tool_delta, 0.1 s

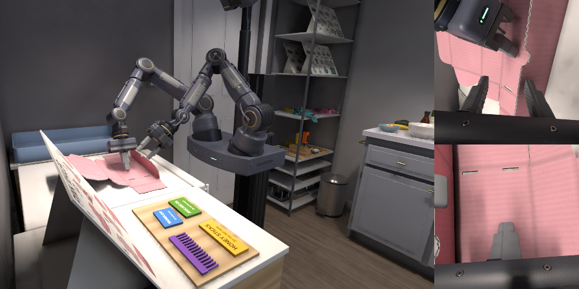R -358 403 1025, 28 88 -38, -79 -1 -61, 0. L -288 341 1038, -61 65 -45, 52 76 39, 49. Base. Camera 1271, 1 27 96, 100 -5 0

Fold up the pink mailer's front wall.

R498498505501499500500 L470480477487501499531 B500500500
